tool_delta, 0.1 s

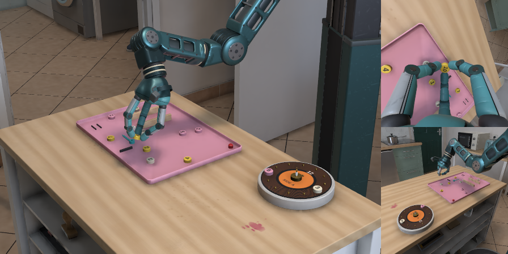R -152 766 1493, -36 89 -27, -85 -20 49, 18, tips 0 -16 152, 16 9 152, -15 9 151. Base. Camera 860, -1 45 89, 100 2 0

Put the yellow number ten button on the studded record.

R500485486489517456485t500503499i496497498m503498499 B500500500
